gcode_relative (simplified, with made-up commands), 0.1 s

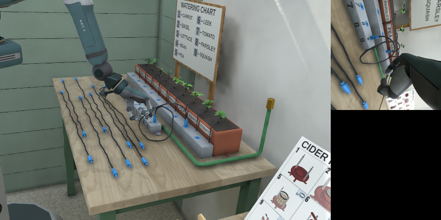R 246 -588 922, -31 -51 -80, 83 -55 3, 10, tips 18 30 106, 17 65 108, 7 44 74. Base. Camera -662 -1162 1427, 81 43 -39, 49 -87 6

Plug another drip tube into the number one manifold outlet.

G91 G1 X-2.6 Y-1.0 Z-16.0 A0.1 B0.2 C-0.2 S9.7
